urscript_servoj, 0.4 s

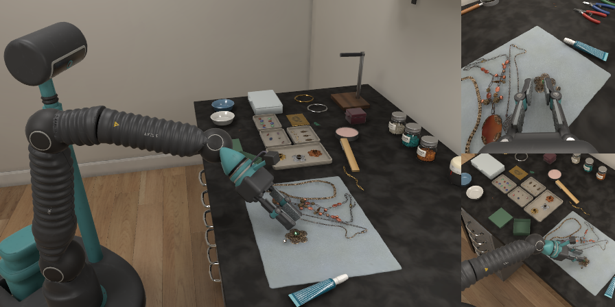R joints -31 6 96 -40 34 -129, 645 259 37, 81 7 -58, 9 -100 0, 21. Torso joints 100. Camera 996 -375 616, -54 68 -49, 80 60 -5
servoj([-0.5476, 0.0978, 1.6744, -0.7048, 0.5897, -2.2475])
rq_move(198)
set_torso([0.100])

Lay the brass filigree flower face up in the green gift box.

servoj([-0.5306, 0.1065, 1.6662, -0.6933, 0.5789, -2.2670])
